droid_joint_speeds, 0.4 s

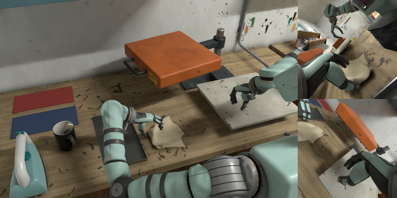R joints 134 54 -97 131 -126 81 -102, 417 -30 153, 0 -1 -100, 98 17 0, 32, tips 13 17 105, 18 61 105, 3 62 105. L joints 36 57 0 90 151 -115 -27, 478 298 59, 0 -32 -95, 0 95 -32, 56, tips 13 -5 104, 18 -73 105, 3 -73 105. Torso joints 185. Camera -271 556 832, 75 -24 -61, -32 -95 -1

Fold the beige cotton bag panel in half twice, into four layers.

[0.00, 0.00, 0.00, 0.00, 0.00, 0.00, 0.00, 0.61, 0.000, 0.000, 0.000, 0.000, 0.000, 0.000, 0.000, 0.000, 0.000, 0.29, 0.11, -0.35, 0.43, -0.38, 0.12, 0.47, 0.30, 0.000, 0.000, 0.000, 0.000, 0.000, 0.000, 0.000, 0.000, 0.000, 0.000]
